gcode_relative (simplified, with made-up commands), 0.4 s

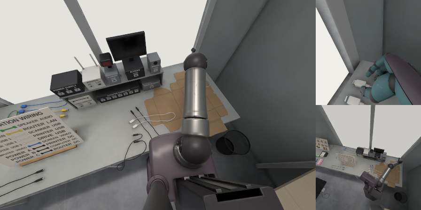R 808 -262 35, 64 21 -74, 31 -95 0, 13, tips 15 27 124, 15 66 125, 6 44 74, -10 40 66, -22 39 60. Base. Head -6 61. Camera 9 145 751, 48 -5 -87, -11 -99 0

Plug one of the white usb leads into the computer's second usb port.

G91 G1 X3.7 Y1.7 Z-4.4 A0.0 B0.1 C0.2 S13.0
